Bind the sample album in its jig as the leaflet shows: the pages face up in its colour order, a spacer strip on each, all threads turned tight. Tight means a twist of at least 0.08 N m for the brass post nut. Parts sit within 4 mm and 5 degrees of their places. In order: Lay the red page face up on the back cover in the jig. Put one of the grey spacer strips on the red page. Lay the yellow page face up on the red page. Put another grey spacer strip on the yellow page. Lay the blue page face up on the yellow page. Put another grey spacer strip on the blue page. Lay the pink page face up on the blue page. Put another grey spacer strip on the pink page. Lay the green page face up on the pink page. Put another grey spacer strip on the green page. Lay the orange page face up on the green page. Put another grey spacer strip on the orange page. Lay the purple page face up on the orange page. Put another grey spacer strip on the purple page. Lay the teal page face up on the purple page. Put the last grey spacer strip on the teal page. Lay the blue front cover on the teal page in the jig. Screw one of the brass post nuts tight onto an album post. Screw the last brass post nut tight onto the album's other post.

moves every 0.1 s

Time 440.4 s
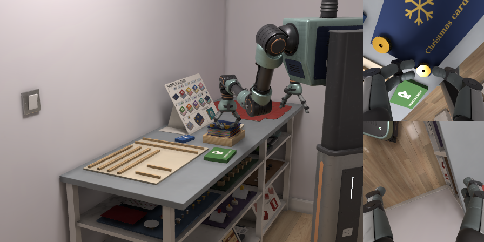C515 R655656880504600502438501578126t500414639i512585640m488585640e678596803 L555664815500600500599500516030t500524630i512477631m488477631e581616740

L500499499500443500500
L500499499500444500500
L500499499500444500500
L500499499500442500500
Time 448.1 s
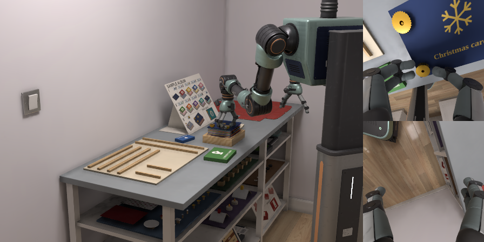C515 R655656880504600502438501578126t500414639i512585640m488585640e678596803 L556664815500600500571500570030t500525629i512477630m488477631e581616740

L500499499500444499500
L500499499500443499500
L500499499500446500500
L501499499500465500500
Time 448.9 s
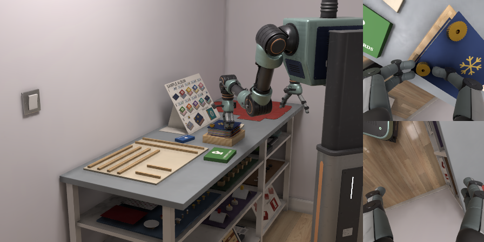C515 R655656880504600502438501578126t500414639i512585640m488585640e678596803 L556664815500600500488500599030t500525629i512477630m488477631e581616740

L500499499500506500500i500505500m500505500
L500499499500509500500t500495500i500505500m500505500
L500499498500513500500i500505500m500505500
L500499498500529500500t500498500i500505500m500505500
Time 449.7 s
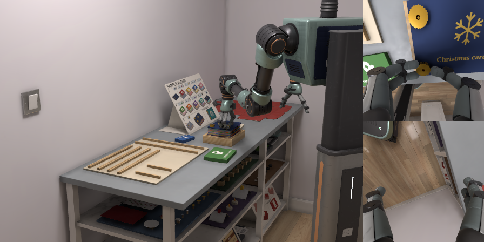C515 R655656880504600502438501578126t500414639i512585640m488585640e678596803 L556664815500600500566500575019t500521629i512483631m488485631e581616739

L500499500500557501500t500493497i500505498m500504498
L500499500500558501500m500504498
L500499500500558500500t500494498i500506498m500506498
L500499500500558500500
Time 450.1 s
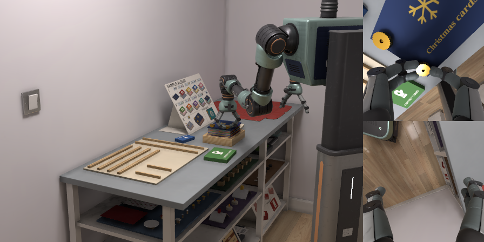C515 R655656880504600502438501578126t500414639i512585640m488585640e678596803 L556664815500600500600500503018t500519629i512484630m488485631e581616739

L500499500500558500500
L501499500500557500500t500494497
L501499500500558500500
L501499500500557500500
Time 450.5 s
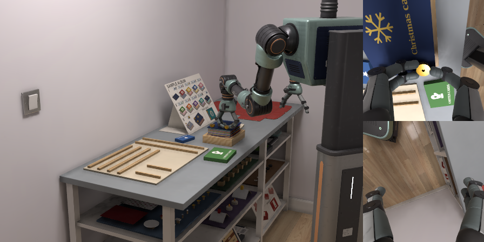C515 R655656880504600502438501578126t500414639i512585640m488585640e678596803 L556664815499600500577501437017t500519629i512484631m488485631e581616740

L501499500500557500500
L501499499500558500500
L502499499500558500500
L502499499500558500500
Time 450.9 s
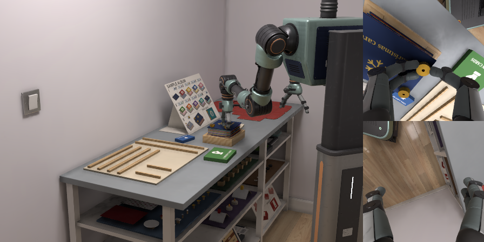C515 R655656880504600502438501578126t500414639i512585640m488585640e678596803 L555664815500600501496501400017t500519629i512484631m488485631e581616739

L502499499499557500500
L502499499499557500500
L502499498500557500500
L501499498500558500500
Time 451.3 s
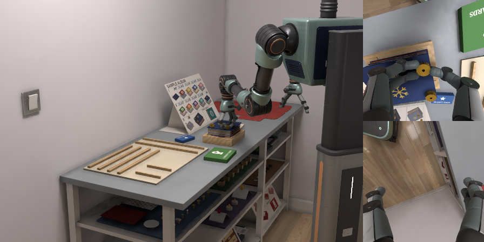C515 R655656880504600502438501578126t500414639i512585640m488585640e678596803 L556664815500600501424501435017t500519629i512484631m488485631e581616739

L501499498500557501500
L501499498500557501500
L501499498500557500500
L501499498500557500500
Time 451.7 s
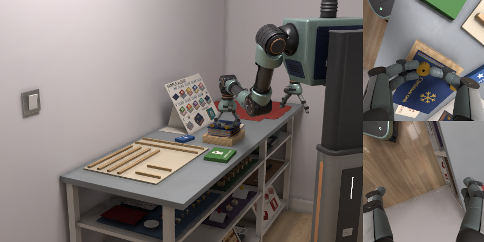C515 R655656880504600502438501578126t500414639i512585640m488585640e678596803 L556664815500600501400500510017t500519629i512484631m488485631e581616740

L501499498500558501500
L501499498500557501500
L500499498500554501500
L500499498500534500500
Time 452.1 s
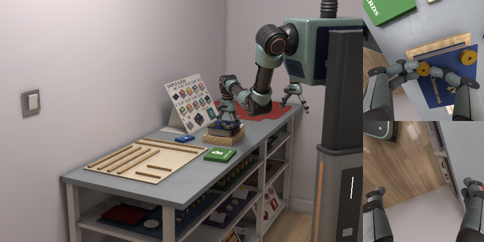C515 R655656880504600502438501578126t500414639i512585640m488585640e678596803 L556664815500600500439500579017t500519629i512484631m488485631e581616740

L500499498500513500500
hold
hold
L500499498501497500500t500495498i500504498m500504498
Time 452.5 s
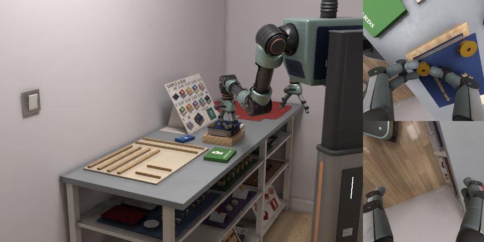C515 R655656880504600502438501578126t500414639i512585640m488585640e678596803 L556664815500600500448500586017t500519629i512484631m488485631e581616740

L500499498501494500500t500498499i500501499m500501499
L500499498500492500500t500501500i500499500m500499500
L500499499500487500500t500502500i500497500m500498500
L500499499500471500500t500503500i500496500m500496500
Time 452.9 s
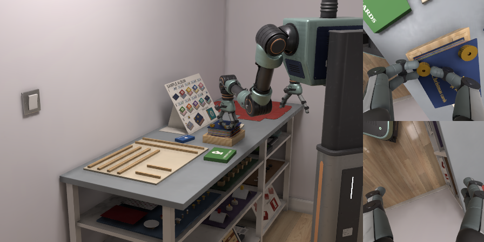C515 R655656880504600502438501578126t500414639i512585640m488585640e678596803 L556664815500600500441500581019t500521630i512484631m488485631e581616740

L500499499500454500500t500504500i500495500m500495500
L500499499500444500500t500504500i500495500m500493500
L500499499500443500500t500502500i500496500m500495500
L500499499500442500500
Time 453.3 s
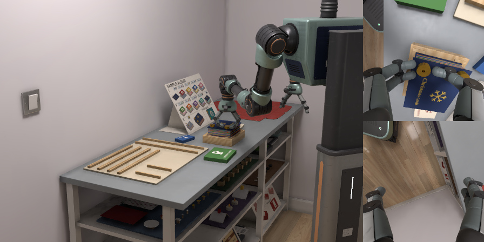C515 R655656880504600502438501578126t500414639i512585640m488585640e678596803 L556664815500600500402500518030t500525630i512478631m488478631e581616740

L500499499500443500500t500499500
L500499499500442500500
L501499499500443500500
L501499499500444500500
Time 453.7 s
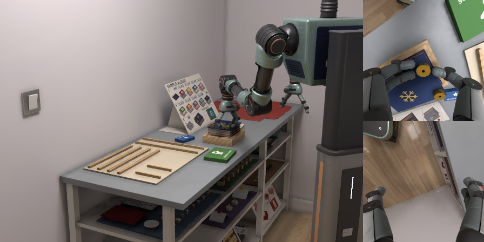C515 R655656880504600502438501578126t500414639i512585640m488585640e678596803 L556664815500600500420500440030t500524629i512477631m488477631e581616740

L500499499500444500500
L500499499500443500500
L500499499500443500500
L500499499501442500500
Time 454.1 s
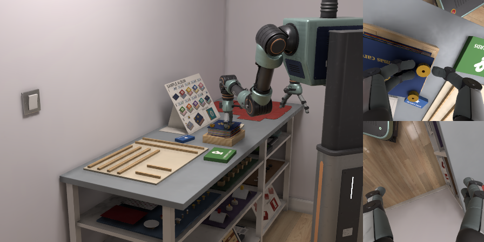C515 R655656880504600502438501578126t500414639i512585640m488585640e678596803 L556664815500600500488500401030t500524630i512477631m488477631e581616740

L500499499501442500500
L500499499500443500500
L500499499500443499500
L500499499500442500500
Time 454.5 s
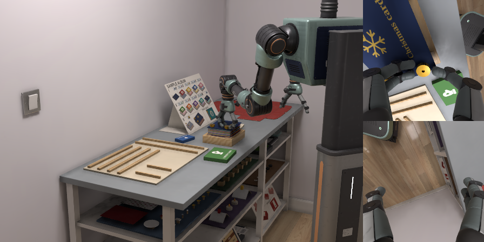C515 R655656880504600502438501578126t500414639i512585640m488585640e678596803 L556664815500600500557500418030t500524630i512477631m488477631e581616740

L500499499500443500500
L501499499500443500500
L500499499500444500500
L500499499500444500500
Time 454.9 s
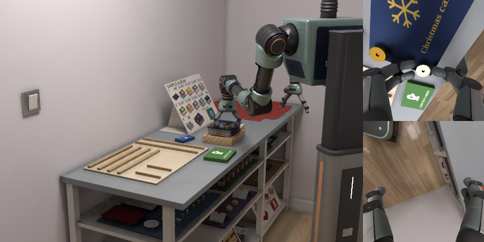C515 R655656880504600502438501578126t500414639i512585640m488585640e678596803 L556664815500600500599500485030t500524630i512477631m488477631e581616740

L500499499500443500500
L500499499501443500500
L500499499501443500500
L500499499500442500500
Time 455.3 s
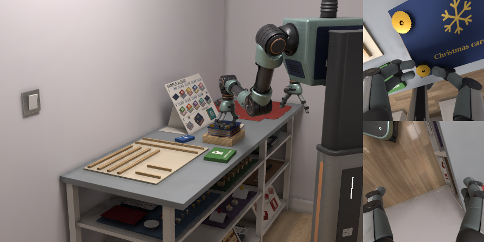C515 R655656880504600502438501578126t500414639i512585640m488585640e678596803 L556664815500600500579500562030t500524630i512477631m488477631e581616739

L500499499500443500500
L501499499500443500500
L501499499500447500500
L500499499500466500500
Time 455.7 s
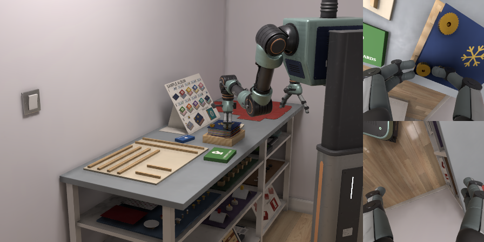C515 R655656880504600502438501578126t500414639i512585640m488585640e678596803 L556664815500600500500500600030t500524630i512477631m488477631e581616740

L500499499500486500500
hold
hold
L500499499500503500500t500496500i500504500m500505500
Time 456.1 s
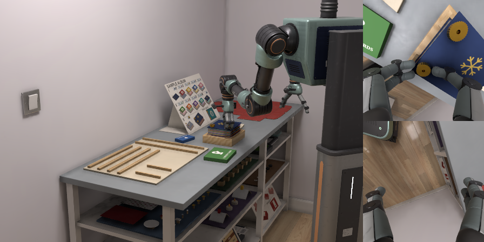C515 R655656880504600502438501578126t500414639i512585640m488585640e678596803 L556664815500600500488500599030t500524630i512477631m488477631e581616740

L500499498500506500500t500495500i500505500
L500499498500508500500i500505500m500506500
L500499498500513500500t500497500i500505500m500506499
L500499499500529500500t500502500i500505500m500506500
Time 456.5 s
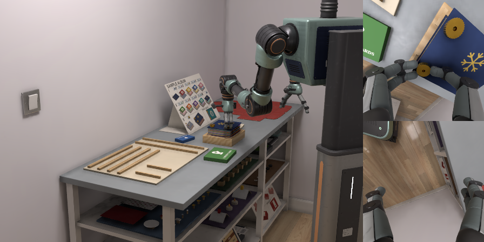C515 R655656880504600502438501578126t500414639i512585640m488585640e678596803 L556664815500600500500500600020t500520630i512482631m488483631e581616740

L501499499500546500500i500505500m500505500
L501499499500555500500i500505500m500500499
L500499499501556500500t500497499i500501499m500501499
L500499500501557500500t500494498i500503498m500503498
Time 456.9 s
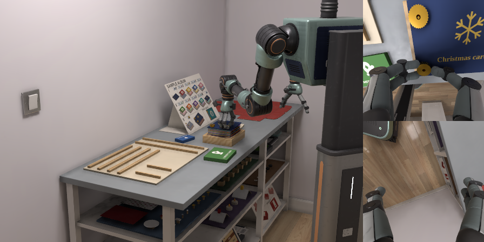C515 R655656880504600502438501578126t500414639i512585640m488585640e678596803 L556664814500600500567500575019t500522630i512485631m488485631e581616739

L500499500500556500500t500492497i500505497m500505498
L500499500500558500500
L500499500500557500500t500493497i500507497m500507497
L501499499500558500500
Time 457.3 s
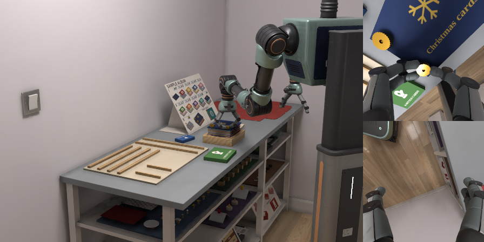C515 R655656880504600502438501578126t500414639i512585640m488585640e678596803 L556664815500600500600500503017t500520629i512485631m488485631e581616739

L501499500500557500500i500506497
L501499500500558500500
L501499499501558500500
L502499499501558500500
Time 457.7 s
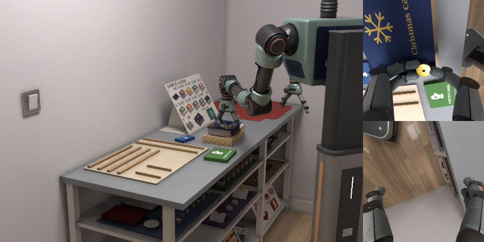C515 R655656880504600502438501578126t500414639i512585640m488585640e678596803 L555665815500600500577500437017t500519630i512486631m488486631e581616739

L502499499500557500500
L502499499500558500500
L502499499500557500500
L502499498500557500500
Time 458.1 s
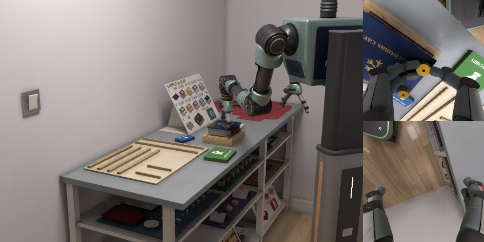C515 R655656880504600502438501578126t500414639i512585640m488585640e678596803 L555665815500600501497501400017t500519629i512485631m488486631e581616739

L502499498500558500500
L502499498500557500500
L502499498500557501500
L502499498500557501500
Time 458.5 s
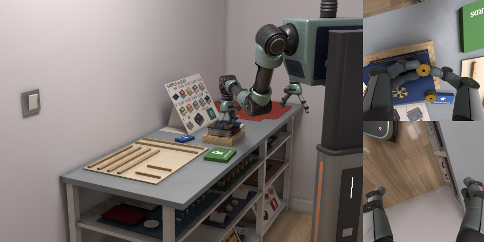C515 R655656880504600502438501578126t500414639i512585640m488585640e678596803 L556665815500600501425501434017t500519629i512486631m488486631e581616739

L502499497499557500500
L501499497499557500500
L501499497500558500500
L501499497500556500500
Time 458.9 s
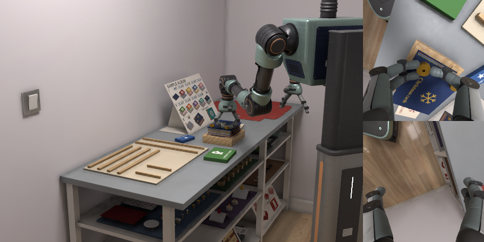C515 R655656880504600502438501578126t500414639i512585640m488585640e679596803 L556665815500600500400500510016t500519630i512486631m488486631e581616739

L500499497500558501500
L500499497500558501500
L500499498500553500500
L500499498500534500500
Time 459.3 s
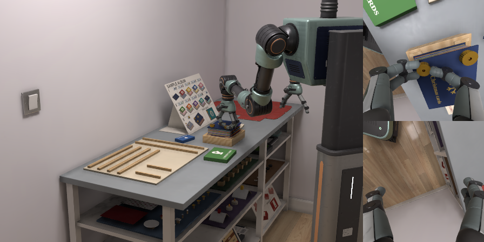C515 R655656880504600502438501578126t500414639i512585640m488585640e679596803 L556665815500600500438500579016t500519630i512486631m488486631e581616739

L500499498500514500500
Lt500495497i500504498
Lt500494497i500505498
L500499499500499501500t500495497i500504498m500505497
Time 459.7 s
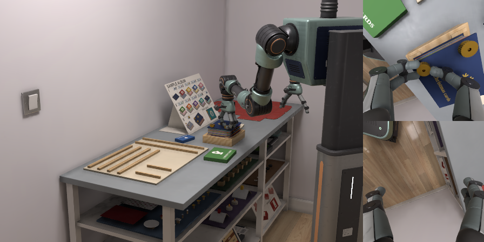C515 R655656880504600502438501578126t500414639i512585640m488585640e678596803 L556665815500600500449500586017t500520629i512486631m488486631e581616739

L500499499500497501500t500498499i500501499m500502499
L500498499500494500500t500501500i500499500m500499500
L500498499501491500500t500502500i500498500m500497500
L500499499501487500500t500503500i500496500m500496500
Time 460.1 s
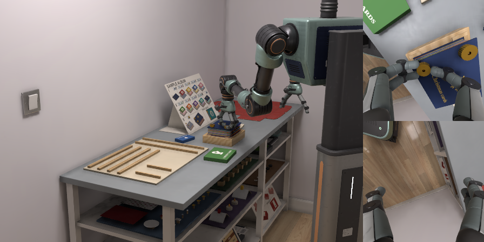C515 R655656880504600502438501578126t500414639i512585640m488585640e678596803 L556665815500600500440500580020t500522630i512484631m488484631e581616739

L500499499500471500500t500504500i500496500m500495500
L500499499500454500500i500493500m500493500
L500499499500445500500t500501500
L501499499500442499500m500497500
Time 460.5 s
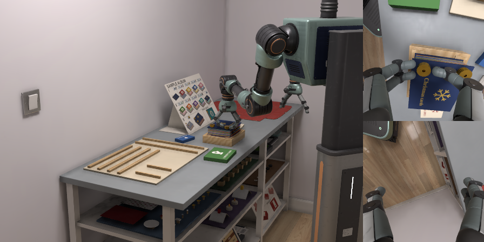C515 R655656880504600502438501578126t500414639i512585640m488585640e678596803 L556665815500600500407500538029t500525630i512478631m488478631e581616739

L500499499500442499500
L500499499500443500500
L500499499500444500500
L501499499500444500500
